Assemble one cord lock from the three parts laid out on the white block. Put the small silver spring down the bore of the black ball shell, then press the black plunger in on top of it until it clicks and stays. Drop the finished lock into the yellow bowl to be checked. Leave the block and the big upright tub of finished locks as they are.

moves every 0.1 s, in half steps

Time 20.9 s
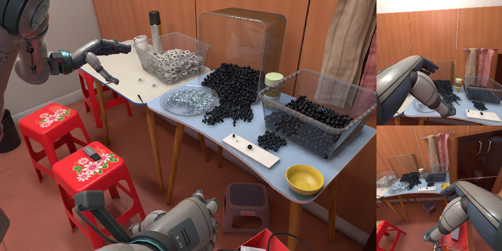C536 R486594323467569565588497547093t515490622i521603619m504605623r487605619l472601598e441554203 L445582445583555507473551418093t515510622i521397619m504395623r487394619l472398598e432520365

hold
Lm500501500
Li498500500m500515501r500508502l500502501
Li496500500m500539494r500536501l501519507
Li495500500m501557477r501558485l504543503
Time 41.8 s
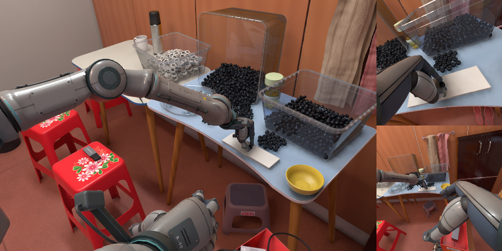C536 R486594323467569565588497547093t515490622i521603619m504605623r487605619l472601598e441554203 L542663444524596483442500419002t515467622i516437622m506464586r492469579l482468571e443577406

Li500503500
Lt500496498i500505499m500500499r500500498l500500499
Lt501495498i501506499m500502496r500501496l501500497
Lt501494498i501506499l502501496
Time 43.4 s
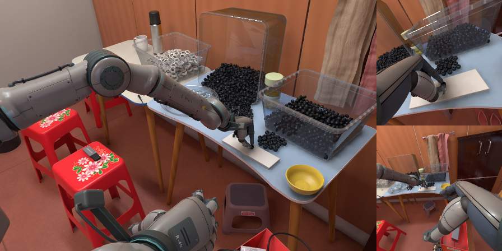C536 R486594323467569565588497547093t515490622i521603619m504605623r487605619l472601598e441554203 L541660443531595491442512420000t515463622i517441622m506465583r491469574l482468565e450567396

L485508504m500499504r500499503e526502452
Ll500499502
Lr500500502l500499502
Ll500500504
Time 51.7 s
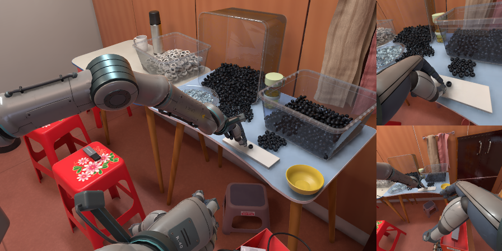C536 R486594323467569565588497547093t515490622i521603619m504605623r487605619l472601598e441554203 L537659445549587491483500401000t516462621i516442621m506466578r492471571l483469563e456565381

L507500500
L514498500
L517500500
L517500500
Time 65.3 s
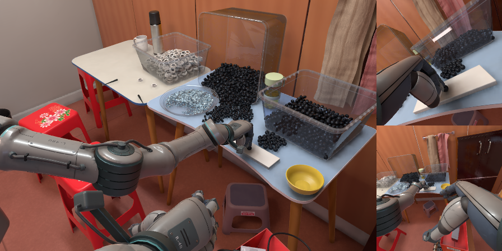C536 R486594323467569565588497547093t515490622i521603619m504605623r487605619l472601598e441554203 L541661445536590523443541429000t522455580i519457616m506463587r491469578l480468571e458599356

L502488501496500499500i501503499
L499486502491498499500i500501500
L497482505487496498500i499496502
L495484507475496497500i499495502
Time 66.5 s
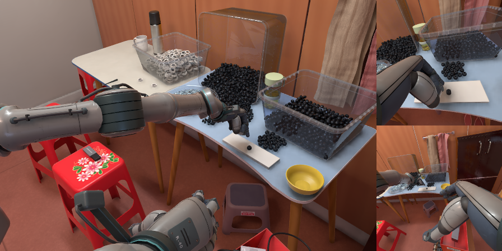C536 R486594323467569565588497547093t515490622i521603619m504605623r487605619l472601598e441554203 L539653446541589479453501412000t522455580i518450619m506464587r491469578l480468571e460577372

hold
hold
hold
Lt499500506i499493502
Lt498507523i498476504
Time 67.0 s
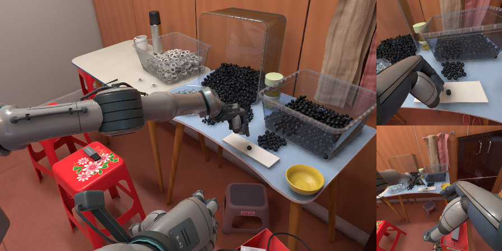C536 R486594323467569565588497547093t515490622i521603619m504605623r487605619l472601598e441554203 L539653446542588478453500411000t521455581i518449620m506464587r491469578l480468571e460577372

Lt495531539i497459502l501500499
Lt495548534i499456497l502499499
Lt496547518i500469495
Lt498528504
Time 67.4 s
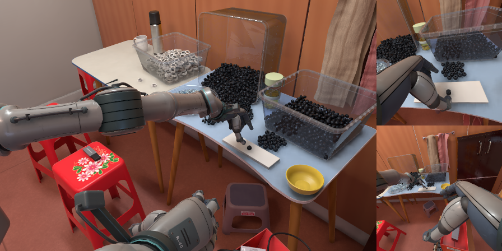C536 R486594323467569565588497547093t515490622i521603619m504605623r487605619l472601598e441554203 L539653446542588478453500411050t516498622i515401620m506463587r491469578l481468570e460577372

Lt499512500
hold
Lt500495500i500504501
L498502499t500488500i500511503
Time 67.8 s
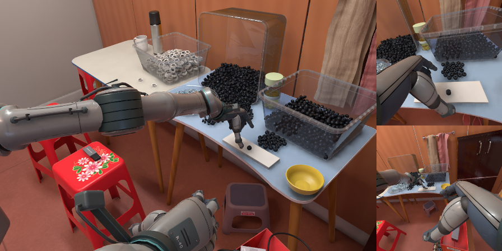C536 R486594323467569565588497547093t515490622i521603619m504605623r487605619l472601598e441554203 L539653446542588478453500412059t515506622i516399619m506464587r491469578l481468570e460577372

L498504499
L500504497t500489500
L500506497t500489500i500507502
L500506497t500490500i500507501
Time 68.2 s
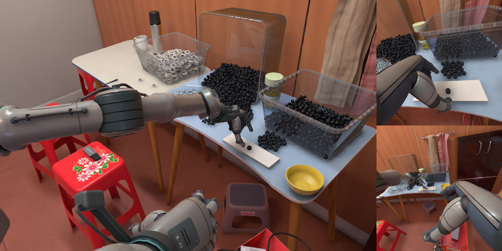C536 R486594323467569565588497547093t515490622i521603619m504605623r487605619l472601598e441554203 L538654446542588478453500412040t515491622i516410622m506464587r491469578l481468570e460577372

L498506499t500492500i500508501
L500504497t500494500i499511501
L500504497i499517501
L500506497t500496500
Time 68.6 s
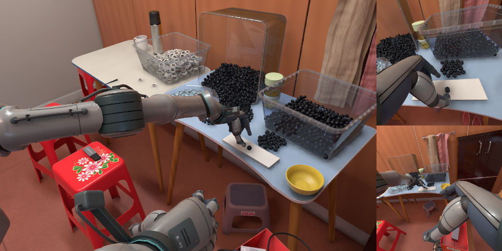C536 R486594323467569565588497547093t515490622i521603619m504605623r487605619l472601598e441554203 L538655445542588478453500412024t515484622i515426623m506464587r491469578l481468570e460578372

L498506499t500496500i500505500
L500504497t500494500i500504500
L500504497t500493500
L500506497t500493500
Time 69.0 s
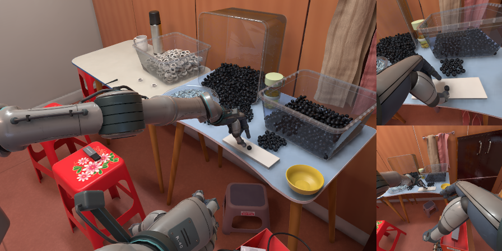C536 R486594323467569565588497547093t515490622i521603619m504605623r487605619l472601598e441554203 L538656445542588478453500412015t515477622i515431623m506464587r491469578l481468570e460578371

L498506499t500495498i501510499m500501499r500500499l501500500
L500506497t500497500i500501500m500500499r501500500l501500501
L500506497i500498500m500499500
L500506497m500500501
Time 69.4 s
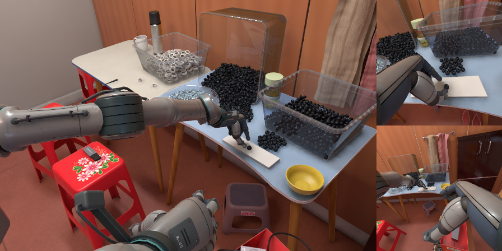C536 R486594323467569565588497547093t515490622i521603619m504605623r487605619l472601598e441554203 L538658444542588478453500411010t515473622i515433623m506463587r492469578l482468571e460579371

L500504497499500502500r499500500
Lr499500500
hold
hold
L506508499
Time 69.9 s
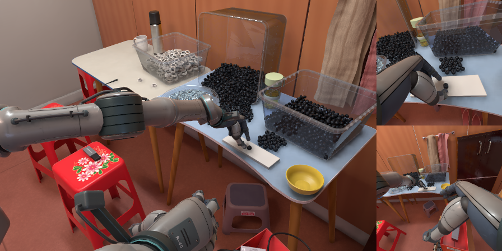C536 R486594323467569565588497547093t515490622i521603619m504605623r487605619l472601598e441554203 L538658444541588478453500412010t515473622i515432623m506464587r491468578l482468571e460579371

L511514498
L511520498
L510520497
L504518498
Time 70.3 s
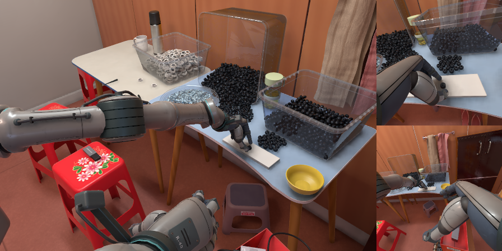C536 R486594323467569565588497547093t515490622i521603619m504605623r487605619l472601598e441554203 L540662443541588478453499412010t515473622i515432623m506464587r491468578l482468571e459582373

L500512500
L500506500
hold
hold
Lt499494499i500506499
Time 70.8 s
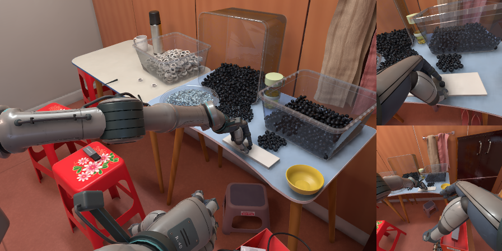C536 R486594323467569565588497547093t515490622i521603619m504605623r487605619l472601598e441554203 L540663443541588478453500412010t516473622i515432623m506464587r491468578l482468571e459583374

hold
Lt499495500
Lt499496500i500501500
Lt499497500i500499500
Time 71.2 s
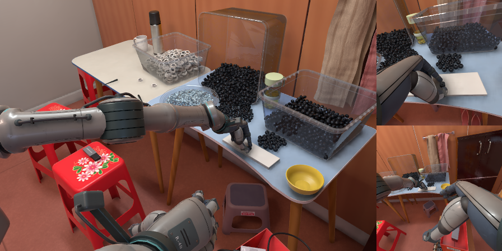C536 R486594323467569565588497547093t515490622i521603619m504605623r487605619l472601598e441554203 L540663443541588478453499412002t516468622i516438622m506464587r491468578l482468571e459583373

Lt499497500
hold
Li500499500
hold
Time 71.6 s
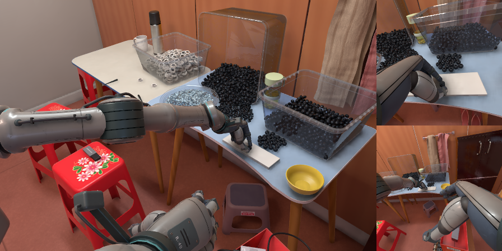C536 R486594323467569565588497547093t515490622i521603619m504605623r487605619l472601598e441554203 L540663443541588478453499412001t516466622i516436622m506464587r491468578l482468571e459583373

Lt499498499i500496501m500500499l501500500
Lt499494498i500501500m500501497r500501497l501500497
Lm500502496r500501496l502501496
L502502501t499495498i500504499m500502496r500501496
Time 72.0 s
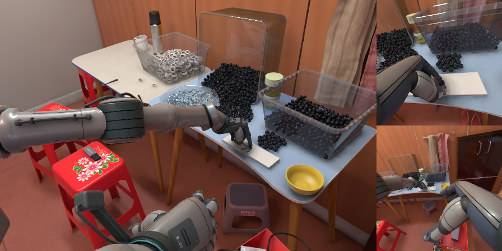C536 R486594323467569565588497547093t515490622i521603619m504605623r487605619l472601598e441554203 L540663443541588478453499412000t516463621i516435623m506465585r491469576l482468568e459583373

Lt500496499m500502496r500501496l502501496
Lt500498500i500501500m500502496r500501496
Lm500501496r500501496
Lr500501496l500500499
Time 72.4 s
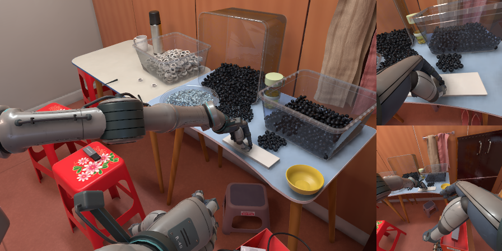C536 R486594323467569565588497547093t515490622i521603619m504605623r487605619l472601598e441554203 L540663443541588478453500411000t516463621i515434623m506467580r491470573l483469564e459583374

Lt499497499i500503499r500500497
hold
Lt500496499i501504500m500500499r500500498
Lt500495499m500500498r500500497l501499500e500494507
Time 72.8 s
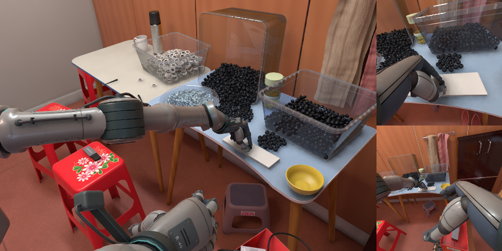C536 R486594323467569565588497547093t515490622i521603619m504605623r487605619l472601598e441554203 L540663443541588478453500411000t516463621i515434622m506467579r492470571l482469563e459583374

Ll501499499e499482519
Lt499496499e496472527
L500504500i500504499e494470530
Re500498500 Lr500500499l501500501e491474530
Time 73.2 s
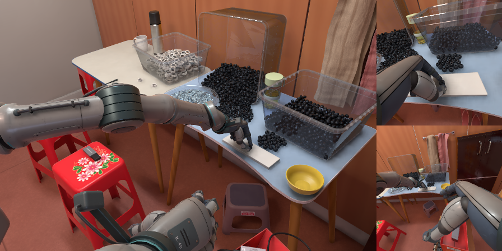C536 R486594323467569565588497547093t515490622i521603619m504605623r487605619l472601598e441554203 L540663443541588478454500411000t516462622i516434623m506467577r492470569l483469562e458578378

Lm500500501l501500502e490478527
L500500500i500505499
L500494500t500496499i501506499m501500500l501500501
L501480498t500497499i501505500
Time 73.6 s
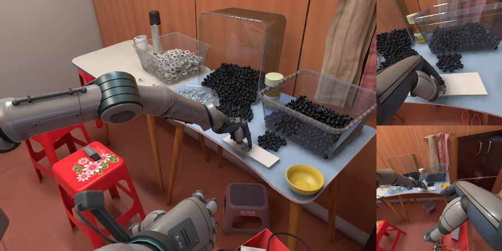C536 R486594323467569565588497547093t515490622i521603619m504605623r487605619l472601598e441553203 L540663443541588478453500411000t516462622i515435622m507467578r492470570l483469562e457574382

L506466495t500496499r500500499
L513454482i500504500m499500500
L521448471500500497500m499500501l500500502
L530456458496500495500
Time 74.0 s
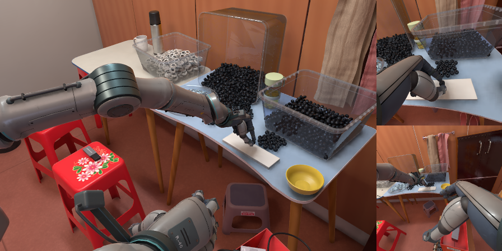C536 R486594323467569565588497547093t515490622i521603619m504605623r487605619l472601598e441553203 L543653440542588478453500412000t515463622i515435623m507467578r492470570l483469562e458568378

L538468446496500492500
L542482441495500489500
L545492436495500489500
L544500438494500488500e502504490
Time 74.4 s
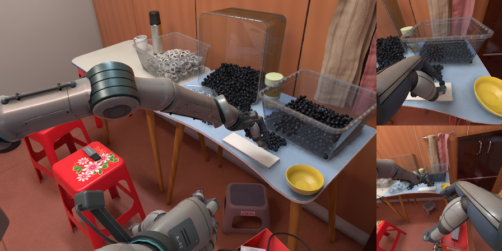C536 R486594323467569565588497547093t515490622i521603619m504605623r487605619l472601598e441553203 L552649427548584475453500411000t515463622i515435623m506467578r492470570l482469563e459566372

L544504438494500488500
L545506439494500488500
L544510441495500489500
L542516441496500492500
